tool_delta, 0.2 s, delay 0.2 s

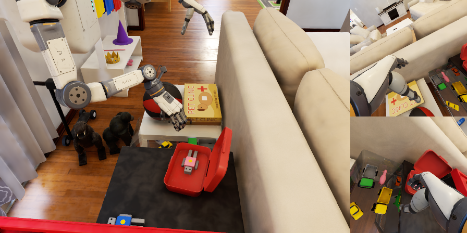R -18 614 710, -5 100 1, 90 5 -44, 63, tips 15 8 124, 21 86 125, 4 86 125, -13 87 122, -28 89 109. L 88 360 997, -2 97 -26, -100 0 8, 96, tips 15 12 123, 21 -106 124, 4 -106 125, -13 -107 122, -28 -104 102. Camera 1387, -1 64 77, 100 1 0

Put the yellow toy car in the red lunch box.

R555423499505515514501t500500500i500500500m500500500r500500500l500501500 L500500500t500500500i500500500m500500500
